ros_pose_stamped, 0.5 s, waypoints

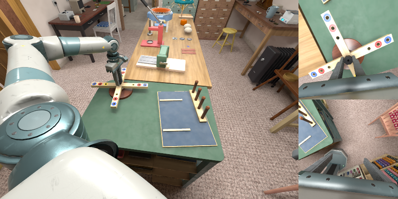R 467 -233 296, 0 0 -100, 0 -100 0, 128. L 481 648 84, 0 0 -100, -93 -37 0, 32. Base. Head 41 48. Camera 114 54 647, 50 44 -74, 66 -75 0
right_pose: {position: {x: 0.4668, y: -0.2328, z: 0.2961}, orientation: {x: 1.000, y: 0.000, z: -0.001, w: 0.000}}
right_gripper: {position: 0.1280}
left_pose: {position: {x: 0.4806, y: 0.6476, z: 0.0839}, orientation: {x: 0.827, y: -0.563, z: 0.001, w: 0.001}}
left_gripper: {position: 0.0325}
base: {forward: 0.0000, left: 0.0000, turn_left: 0.000}
head: {pan: 0.722, tilt: 0.832}

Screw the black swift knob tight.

right_pose: {position: {x: 0.4666, y: -0.2329, z: 0.2961}, orientation: {x: 1.000, y: 0.000, z: 0.000, w: 0.000}}
left_pose: {position: {x: 0.4800, y: 0.6473, z: 0.0833}, orientation: {x: 0.376, y: -0.927, z: 0.000, w: 0.002}}
left_gripper: {position: 0.0000}
